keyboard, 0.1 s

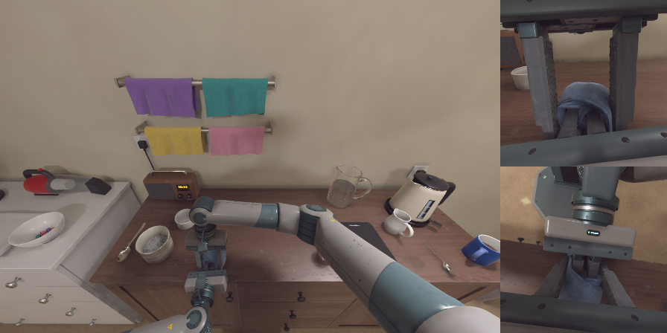R -142 661 281, 1 97 -24, -100 1 -1, 55. L -144 664 371, -1 21 98, 99 -11 3, 8. Base. Head 0 35. Camera 802, 0 58 82, 100 0 0

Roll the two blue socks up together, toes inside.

R> x1 L> s2
